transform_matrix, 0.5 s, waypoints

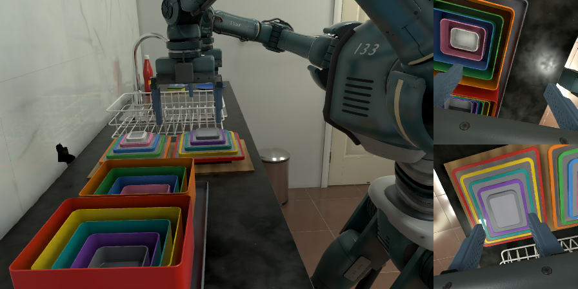R 409 -348 215, 1 0 -100, 100 0 1, 58. L 435 -30 226, 0 0 -100, -100 3 0, 110. Base. Camera 390 679 415, -1 -94 -33, -100 3 -3
right matrix: 0.001 1.000 0.008 0.409 1.000 -0.001 -0.005 -0.348 -0.005 0.008 -1.000 0.215; gripper: 0.058
left matrix: -0.028 -1.000 -0.001 0.435 -1.000 0.028 -0.002 -0.030 0.002 0.001 -1.000 0.226; gripper: 0.110
base: 0.000 0.000 0.000

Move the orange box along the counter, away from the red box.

left matrix: -0.021 -1.000 0.000 0.433 -1.000 0.021 -0.010 -0.031 0.010 0.000 -1.000 0.151; gripper: 0.056
